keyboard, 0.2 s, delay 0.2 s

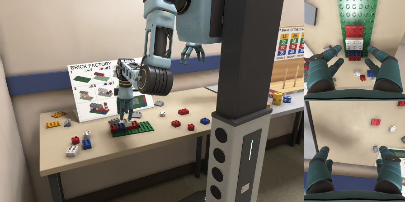R 222 253 1307, 0 100 0, -84 0 -55, 112, tips 19 -66 131, 19 66 131, -19 66 131, -19 -66 131. L -133 431 993, -9 100 -3, 29 0 -96, 58, tips 18 37 131, 19 -37 131, -19 -35 131, -19 35 131. Base. Camera 510, -1 35 94, 100 2 0

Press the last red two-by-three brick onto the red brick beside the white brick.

L> d35 r10 w25 e8 x1
